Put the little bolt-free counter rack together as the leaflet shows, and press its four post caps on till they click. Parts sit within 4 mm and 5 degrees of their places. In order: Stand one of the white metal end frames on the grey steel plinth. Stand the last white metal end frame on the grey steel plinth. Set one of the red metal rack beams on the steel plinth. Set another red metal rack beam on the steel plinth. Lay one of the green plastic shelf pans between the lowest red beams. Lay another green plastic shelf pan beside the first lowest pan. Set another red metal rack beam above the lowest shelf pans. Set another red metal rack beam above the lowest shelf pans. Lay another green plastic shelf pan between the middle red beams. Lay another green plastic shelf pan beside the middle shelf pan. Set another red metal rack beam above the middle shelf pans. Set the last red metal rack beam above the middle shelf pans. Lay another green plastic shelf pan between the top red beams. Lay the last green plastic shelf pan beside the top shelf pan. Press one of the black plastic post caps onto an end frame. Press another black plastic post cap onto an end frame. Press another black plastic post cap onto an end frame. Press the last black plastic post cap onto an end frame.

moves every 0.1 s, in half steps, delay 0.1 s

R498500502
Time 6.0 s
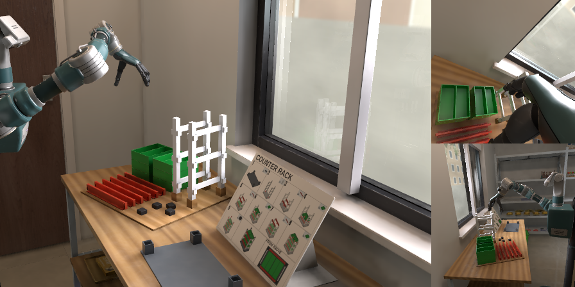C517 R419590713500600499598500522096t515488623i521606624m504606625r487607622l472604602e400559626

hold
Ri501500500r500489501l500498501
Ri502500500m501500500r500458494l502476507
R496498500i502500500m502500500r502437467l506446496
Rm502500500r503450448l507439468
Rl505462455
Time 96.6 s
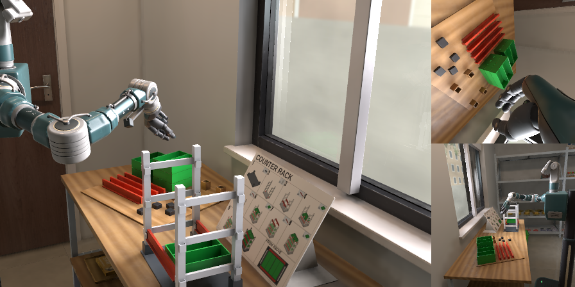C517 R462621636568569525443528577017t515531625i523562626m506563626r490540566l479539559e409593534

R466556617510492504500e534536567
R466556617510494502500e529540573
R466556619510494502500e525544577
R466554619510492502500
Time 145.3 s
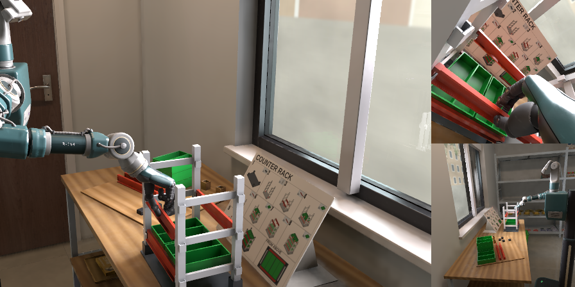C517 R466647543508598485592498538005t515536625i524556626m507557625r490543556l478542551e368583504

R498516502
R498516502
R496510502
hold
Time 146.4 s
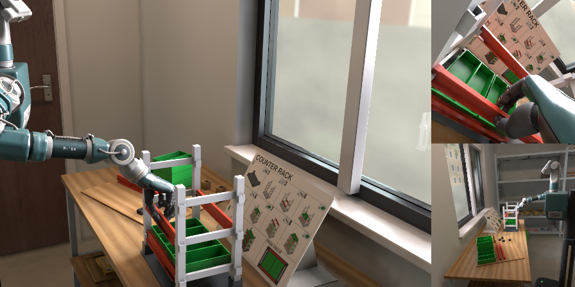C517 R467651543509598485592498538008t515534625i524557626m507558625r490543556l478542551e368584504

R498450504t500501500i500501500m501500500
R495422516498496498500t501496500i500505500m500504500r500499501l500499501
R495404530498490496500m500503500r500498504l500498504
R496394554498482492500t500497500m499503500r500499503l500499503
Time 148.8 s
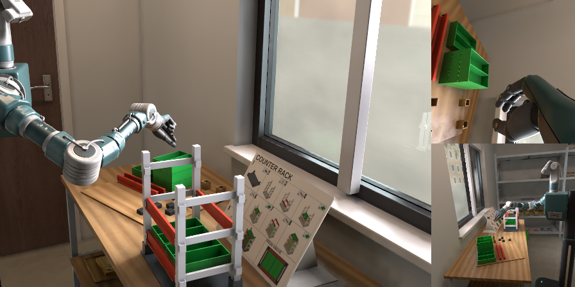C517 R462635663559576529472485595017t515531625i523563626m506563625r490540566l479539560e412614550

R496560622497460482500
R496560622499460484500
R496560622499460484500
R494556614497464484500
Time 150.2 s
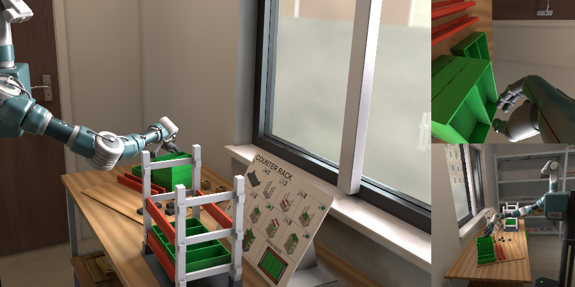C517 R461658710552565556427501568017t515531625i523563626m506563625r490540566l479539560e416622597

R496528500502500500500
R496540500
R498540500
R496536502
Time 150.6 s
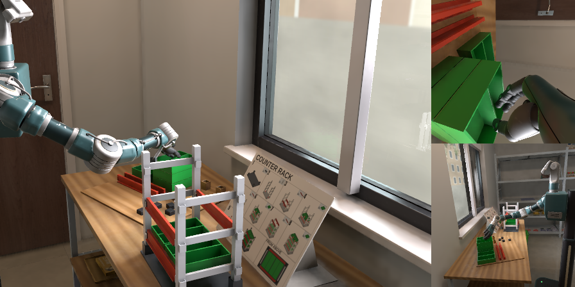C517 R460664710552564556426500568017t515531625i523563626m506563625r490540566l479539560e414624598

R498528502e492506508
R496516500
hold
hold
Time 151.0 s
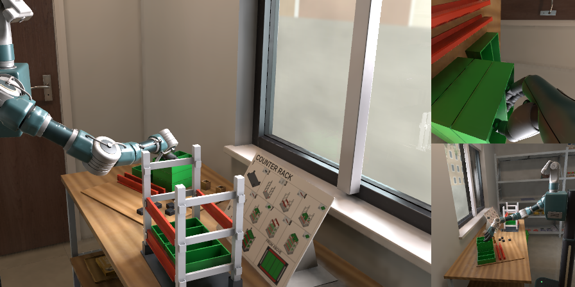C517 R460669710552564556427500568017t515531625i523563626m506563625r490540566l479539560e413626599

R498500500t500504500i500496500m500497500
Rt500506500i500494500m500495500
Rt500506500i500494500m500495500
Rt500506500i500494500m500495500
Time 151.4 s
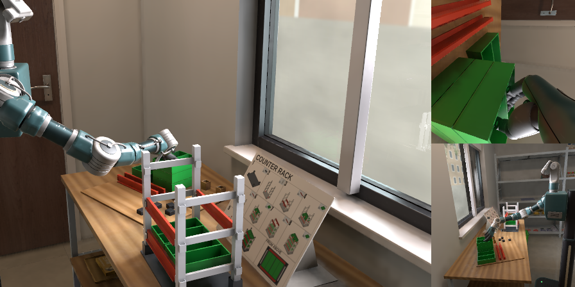C517 R460669710552564556427500568008t515536625i523558626m506558625r490540566l479539560e413626599

Rt500506500i500494500m500495500
Rt500506499i500494499m500495500
R498496502t500502499i500499499m500495500
R498482502t501508497i499495498m500498498l500500499
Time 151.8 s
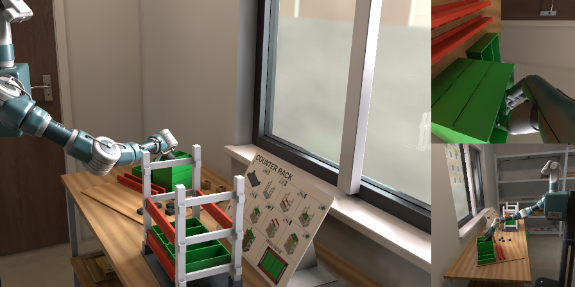C517 R460669710552564556427500568001t515538625i524554626m506554626r490540566l479539560e413626599

R498464502t501515495i498493497m500496497r500500497l501500498
R498454500t502520493i498490497m499494496l501500497
R498458500r500500497
R498474500t502517494m499492496r500500497l501500497
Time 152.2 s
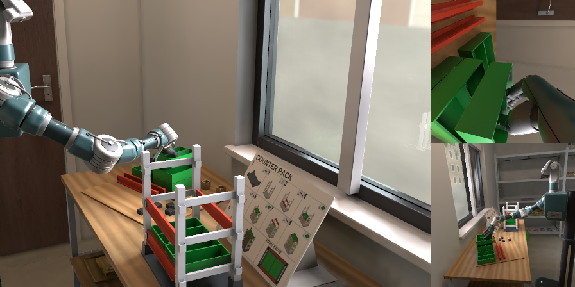C517 R460662710552564556427500568000t515540625i524554626m506555625r490540563l479539557e414624598

Rr500500497
Rr500500497l501501498
Ri497491496r500500497l500500498
R496494502
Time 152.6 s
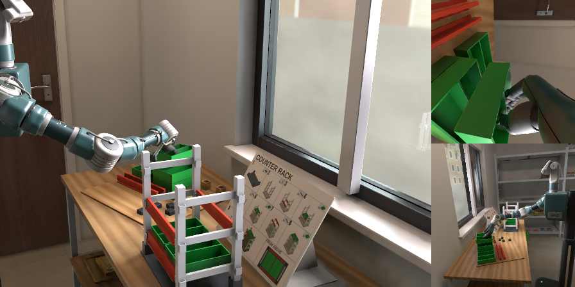C517 R460660710552564556427500568000t515540625i525553626m506555625r490540560l479539554e415623597

R496476502r500501497l500500498
R498452500
R498416500500502500500e524458489
R498390500r499501499l500501499e530442489
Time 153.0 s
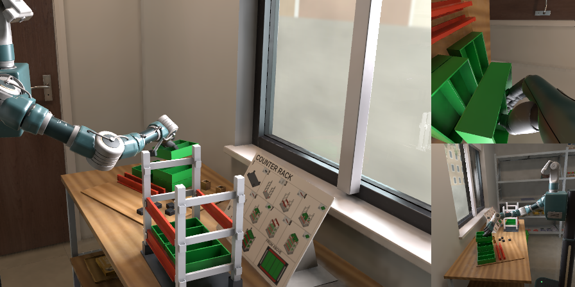C517 R460654710552564556427500568000t515540625i524553626m506555625r490541557l479539552e416621597

R498372502500502500500
R498368502500504500500
R498364502r500502499l500501500
R498364498500502500500e522426503
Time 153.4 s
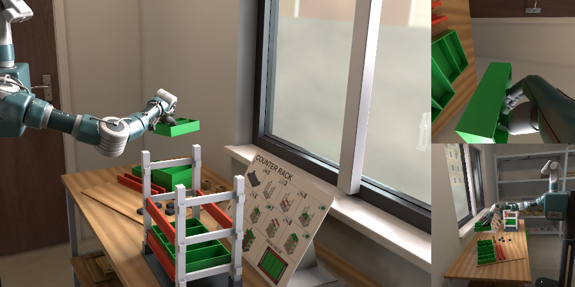C517 R461624710553564555429500570000t515540625i524553626m506555625r490542556l478541551e423605594

R500366488502504500500e518430497
R507370472e514434486
R516386447502504502500e511444468
R525404423500506502500
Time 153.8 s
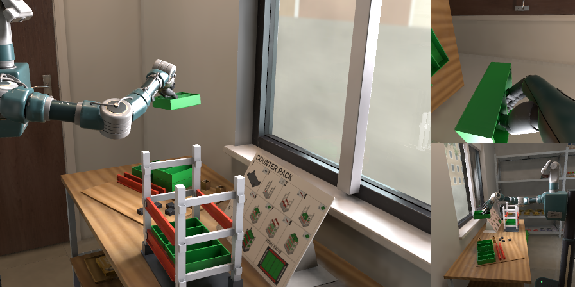C517 R463598704554564554430499572000t515540625i524553626m506555625r490543556l478541551e427591591

R534432401500508502500
R538456387502508502500
R540480377502508502500
R540494375500506502500e487508415
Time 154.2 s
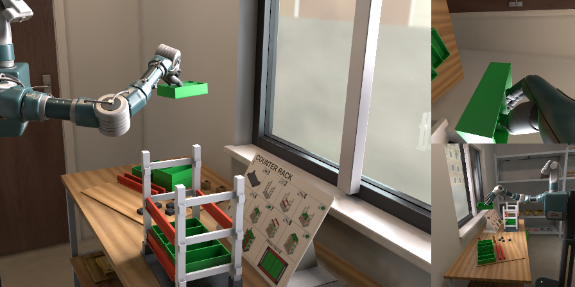C517 R470588684556565552434497575000t515540625i524553626m506555625r490543556l478541551e427588580

R540500377500506500500e483508417
R538500377502506500500e481508423
R532500377500506502500e475510425
R528498375500508502500e473504427
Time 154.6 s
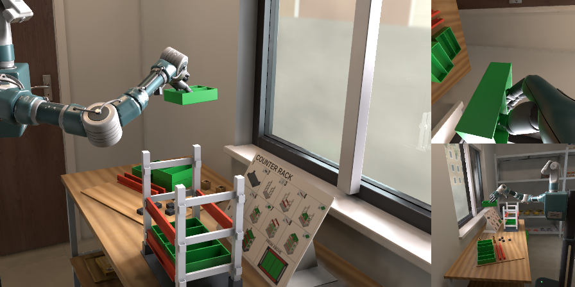C517 R480588655558565549438496578000t515540625i524553626m506555625r490543556l478541551e422590558

R520500373500508502500
R515498370500506502500
R507498370500506502500
R499500370500508502500
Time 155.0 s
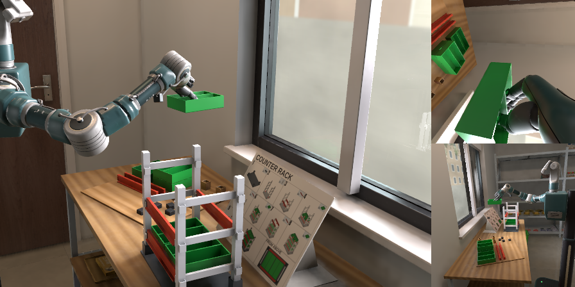C517 R485588627559565547442494581000t515540625i524553626m506555625r490543556l478541551e415592543

R491500370502508502500e449500426
R486498371502506502500e446494430
R484498371500506500500
R482500371500508502500
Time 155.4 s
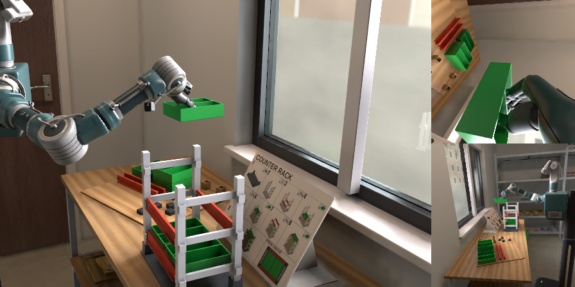C517 R483588603561565545446493584000t515540625i524553626m506555625r490543556l478541551e407592531

R480510371500508502500
R480522375500506502500
R482548387500506502500e442500456
R485572403500506502500e439502460
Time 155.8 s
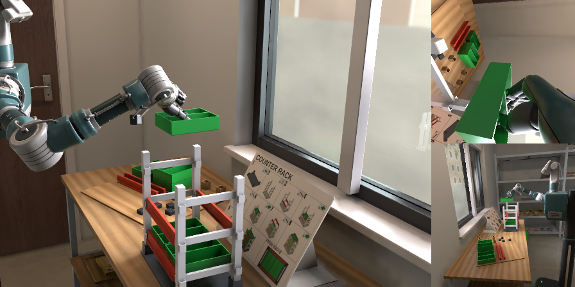C517 R480591576562566542450492586000t515540625i524553626m506555625r490543556l478541551e395592519

R489600428500506502500
R492616454500506502500
R495626478
R496622494500504500500
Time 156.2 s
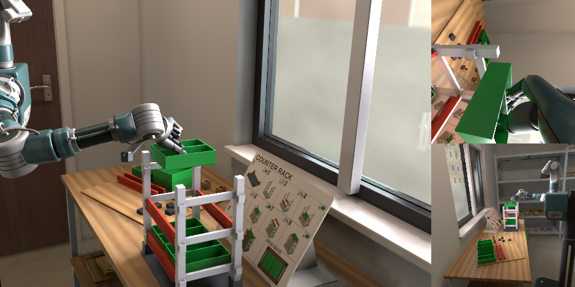C517 R479613562563566540454490588000t515540625i524553626m506555625r490543556l478541551e384593512

R496604502498502502500
R496580504498502504500e504520506
R496556504496500506500e504510506
R494540504496500508500
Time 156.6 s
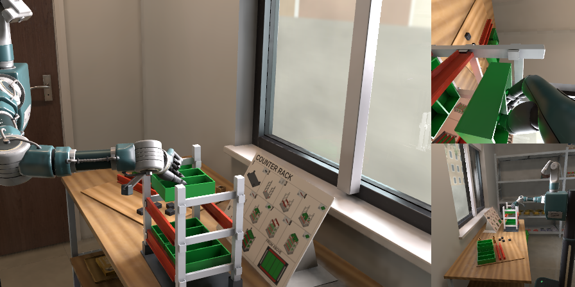C517 R478634561563568539455490589000t515540625i524553626m506555625r490543556l478541551e381599512

R496520504
hold
hold
hold
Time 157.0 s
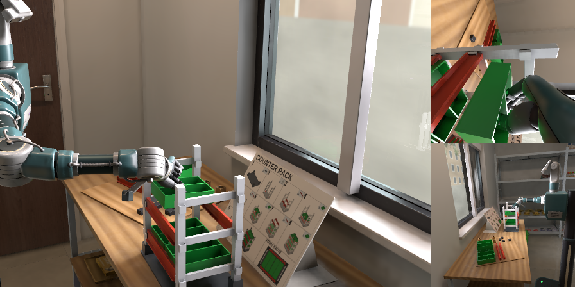C517 R478638561560570538456490589000t515540625i524553626m506555625r490543556l478541551e382600513

hold
R496504502498502500500
R498512502
R496520502
R498522502
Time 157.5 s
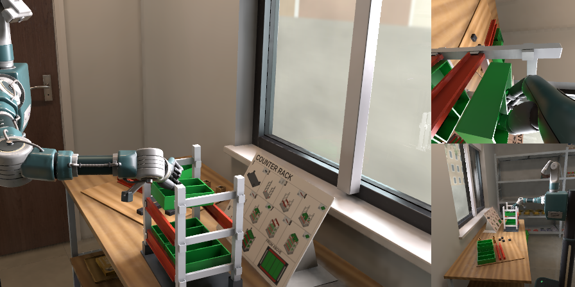C517 R478640561561570537456491589000t515540625i524553626m506555625r490543556l478541551e382600513

R500514504
R504504504
R500506504502500494500
R494512502504500490500
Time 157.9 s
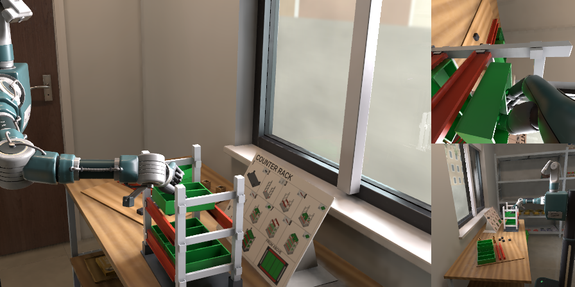C517 R479643562561570537456491589000t515540625i524553626m506555625r490543556l478541551e383601514

R492518500502500492500
R494518500502500494500
R496520502
R496520502
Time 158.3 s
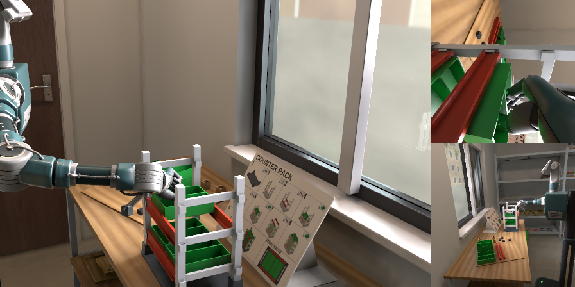C517 R478647562565566539456491589000t515540625i524553626m506555625r490543556l478541551e381603513

R496512502500500498500
hold
hold
hold
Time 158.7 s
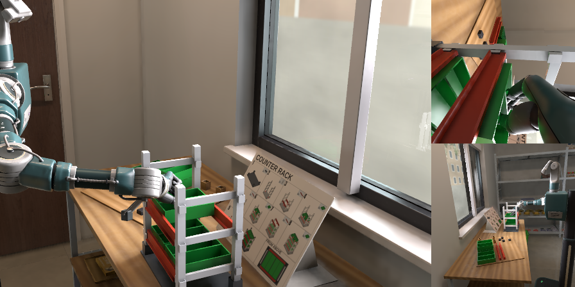C517 R478649562565565539456491589000t515540625i524553626m506555625r490543556l478541551e381604513

Rt501509497i499496499m500496498
R498502502t501500500i500499500m500499500
Rt500499500i500501500m500501500
R498502500498500500500t500498500i500502500m500502500
R502498492492500498500t500498500i500502500m500503500
R507494482486500494500t500498500i500503500m500503500
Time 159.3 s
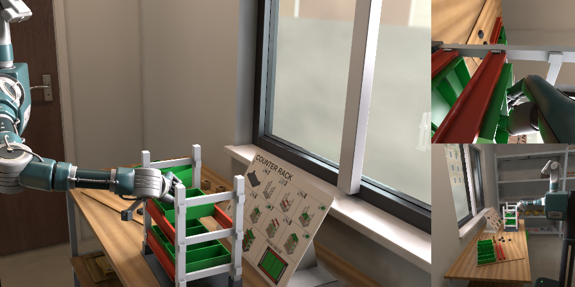C517 R478650561565566538456492589004t514538625i524556626m507557626r490543556l478541551e381604513

R511490472480500489500t500492500i500508500m500507500r500498503l500499502
R511488468476502487500t501494500i500507499m500505500r500499503l501498505
R513490464474502487500r500498506
R513490464474500487500
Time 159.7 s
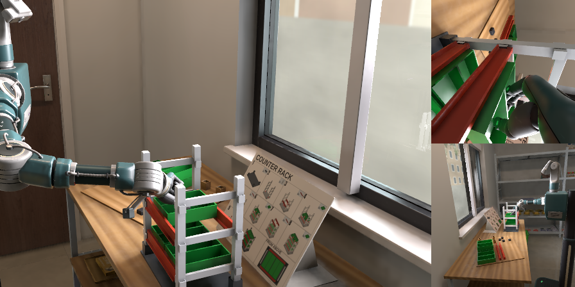C517 R481648556569565530456506590016t514532625i524563626m507563626r490542558l478540553e381602513

R515492465472500487500i500499500l500500502
R515494465472500487500r500500502l500500502
R515494467472502487500r500500502
R513494464472502487500r500500502l500500502
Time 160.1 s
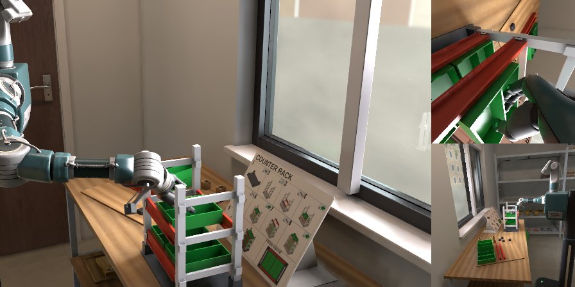C517 R485647547576563516458529586018t515531625i524564626m507563626r490541563l478539558e381599512

R513494464472500487500r500500502
R513494464474500489500
R511496472478502491500l501500501
R509496478482502491500r500499501
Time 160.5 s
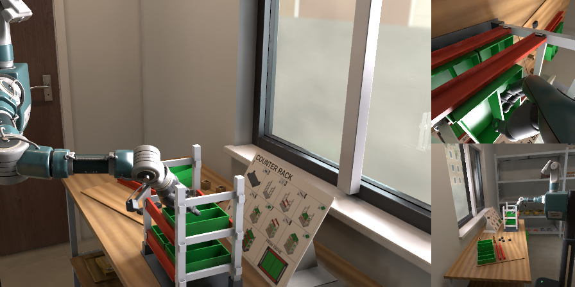C517 R489646539581558506461546580018t515531625i524564626m507563626r490541565l478539559e381598511

R504498488488500494500i499498499
Ri499497499
Ri499496499
hold
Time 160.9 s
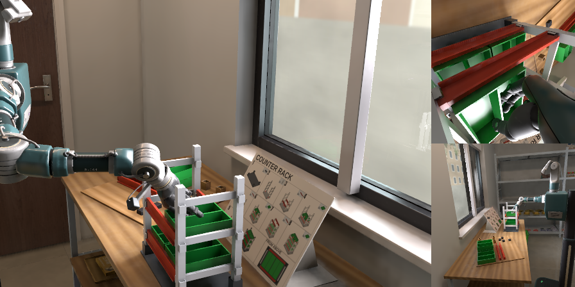C517 R490646536583555501463554575018t515531625i524565626m506562625r490540566l479539560e380597511

R496496504i499495499
R494482510e502490498
R491460516i500494499e496480494
R489434522500500500500
R487418532i501500500
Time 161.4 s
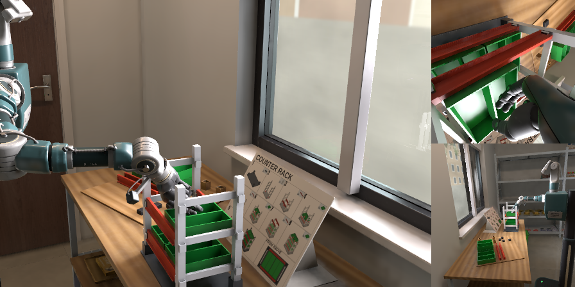C517 R489641538583555501463555575016t515531625i523560625m507563626r490540566l479539560e380595510

R488406552504498502500i500503501
R487402574506496506500
R487400586506494506500i500502500
R485400592506494506500
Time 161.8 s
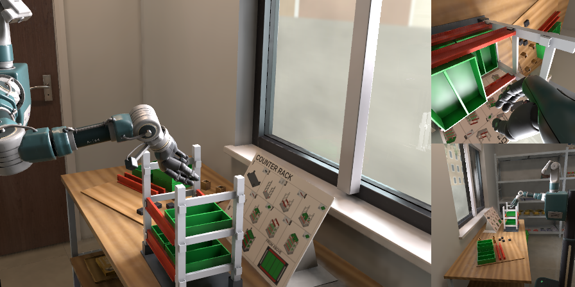C517 R487619552582558505460551576017t515531625i524562626m507563626r490540566l479539560e383591511

R483412599508494508500
R482424609508494508500
R482450621508494508500e551502536
R480476627510494510500e549504538
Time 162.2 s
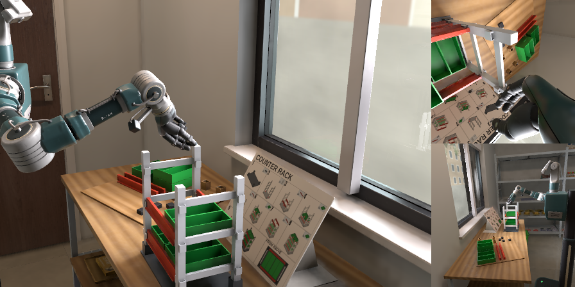C517 R483604574578562511454545577017t515531625i524563625m507563626r490540566l479539560e394591518

R477504629510492510500
R478528625510492508500
R480546621508492508500
R480556617508494508500
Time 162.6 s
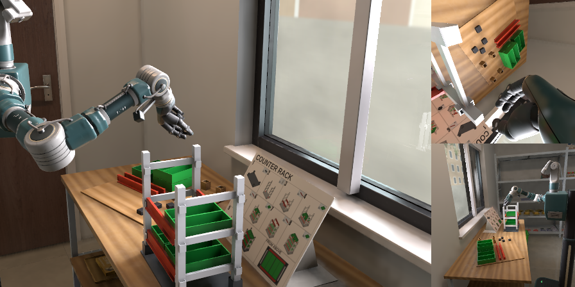C517 R480607597573566518448537577017t515531625i524563625m507563626r490540566l479539560e400594525

R480560617508494508500
R480562617508494508500
R480562617508492508500e530534553
R480562617510492508500
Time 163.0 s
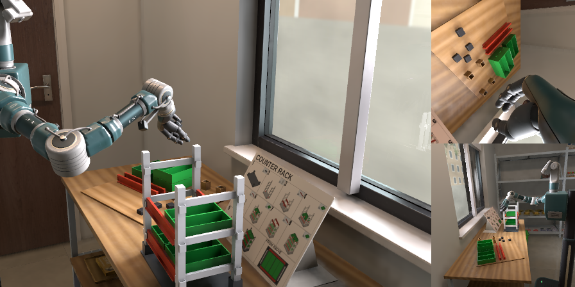C517 R475620622568569524442530576017t515531625i524563625m507563626r490540566l479539560e408602535

R480560615510494508500
R480560615508494508500
R480560615508494506500
R480562617508494506500
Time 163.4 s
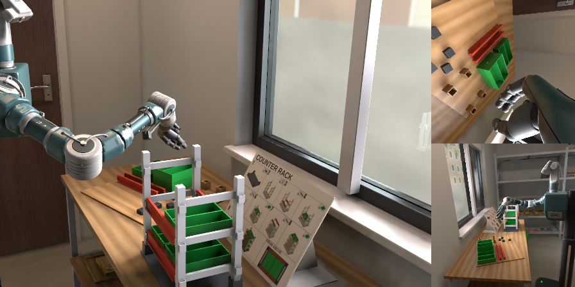C517 R471633646562572532437521575017t515531625i524563625m507563626r490540566l479539560e414609549

R480562615508494508500
R480560615508492508500
R480562615510492508500
R480562615508494508500e503528592
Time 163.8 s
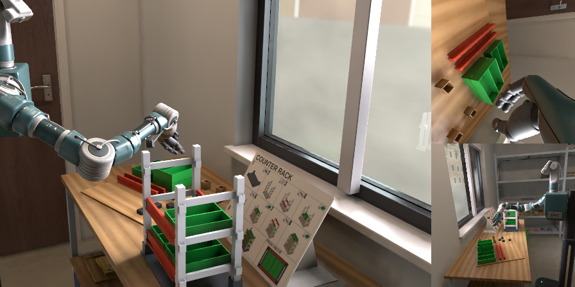C517 R467646671556574539432513572017t515531625i524563625m507563626r490540566l479539560e417617566

R480562615508494506500e499522596
R480560615508494506500
R480560611508494506500
R482554603508496506500
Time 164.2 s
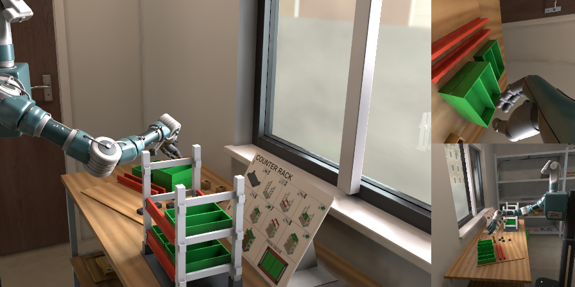C517 R463659695549575545429505570017t515531625i524563625m507563626r490540566l479539560e416623587

R487542578506496504500
R490526552504498504500
R495512524
R496502508502500500500
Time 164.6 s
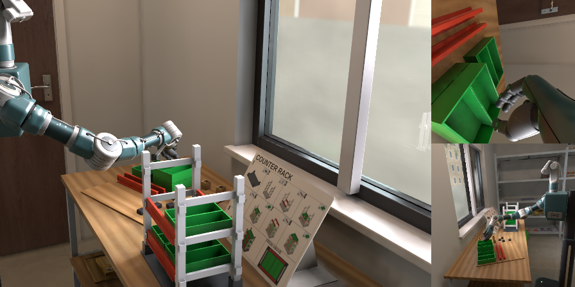C517 R460667710545575548427500568017t515531625i524563625m507563626r490540566l479539560e412625604

hold
hold
hold
R498500500
R498508500
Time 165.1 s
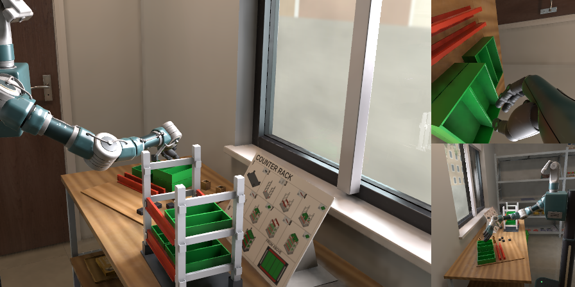C517 R460667710545574549427500568017t515531625i524563625m507563626r490540566l479539560e412625605

R500520500
R498532500
R498540500e494504512
R498540500e498500510
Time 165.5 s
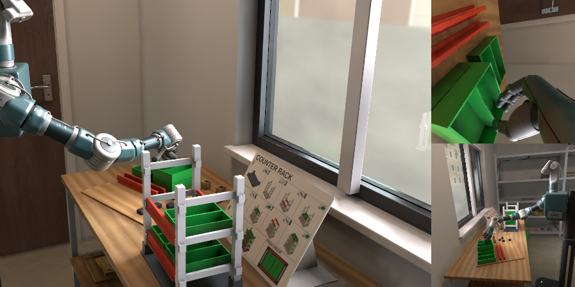C517 R460671710545574549427500568017t515531625i524563625m507563626r490540566l479539560e411626607

R498534500e498498512
R496522500e498500510
R496510500
hold
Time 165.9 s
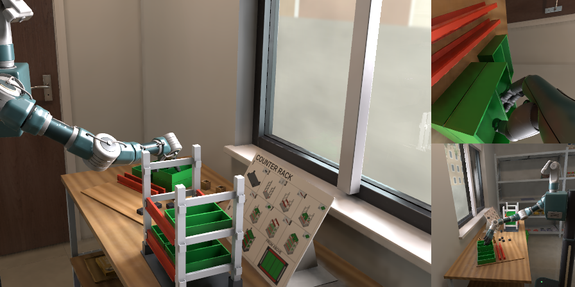C517 R460678710545574549427500568017t515531625i524563625m507563626r490540566l479539560e410626608

hold
Rt500507499i500495500m500494499
hold
Rt500506500i500495500m500495500
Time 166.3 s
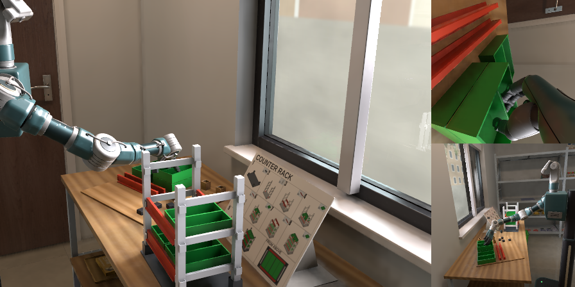C517 R460679710545574549427500568011t515534625i524560625m507560625r490540566l479539560e410626608

Rt500504500i500495500m500496500
Rt500504500i500495500m500496500
Rt500505500i500495500m500495500
R498490500t500501500i500498500m500499500
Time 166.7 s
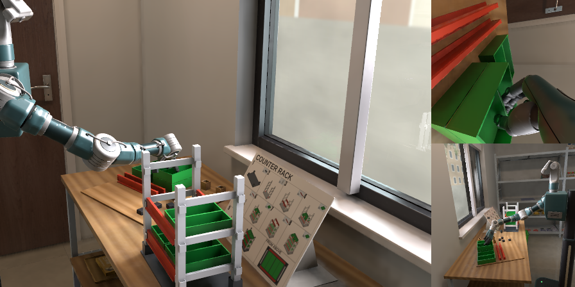C517 R460679710545574549427500568002t515538625i524555626m507555625r490540566l479539560e410626608

R498472500t500507497i499497498m499498498r500500499l500500499
R498460500t501514494i498494497m499495496r500500497l500500497
R498456500t501517493i498493497m499493496l501500497
R498466500t502515494r500500497
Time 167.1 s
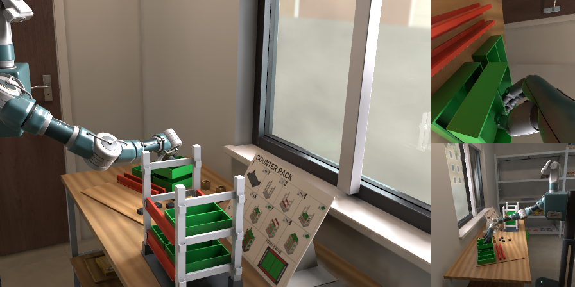C517 R460673710545574549427500568000t515540624i524554625m506555625r490540564l479539558e412625606

Rt501514495r500500497l501501497
R496494500i498492497
Rr500500497l500500498
Rr500500497l500500498
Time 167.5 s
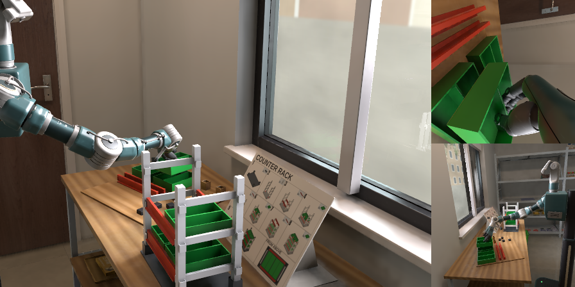C517 R460670710545574549427500568000t515540624i524554625m506555625r490540561l479540555e413624605

R498486502
R498464502
R498430500r500501498l500501498
R498398500500502500500e529458483
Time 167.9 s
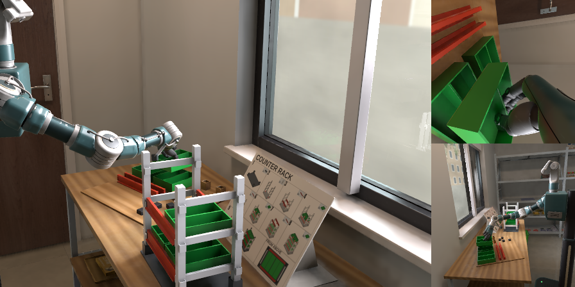C517 R461665710545574549427500568000t515540624i524554625m506555625r490540558l479540553e413623605

R500374500e533444483
R498366500500502500500r499501499l500501499e530438489
R498362500500504500500e526438495
R498362502e524432503
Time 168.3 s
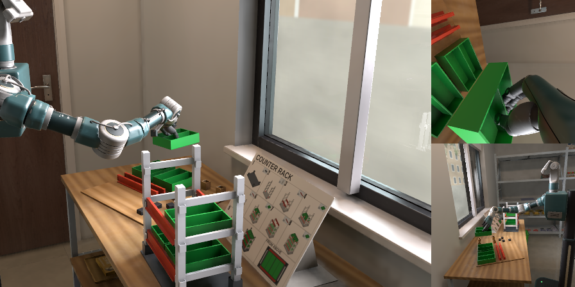C517 R461640710546574548428500569000t515540624i524554625m506555625r490541556l478541551e420613601

R498362500500502500500r500502500e522428505
R498362496500502500500e518428507
R501366480500504500500e516430495
R505372458500504502500e515434481
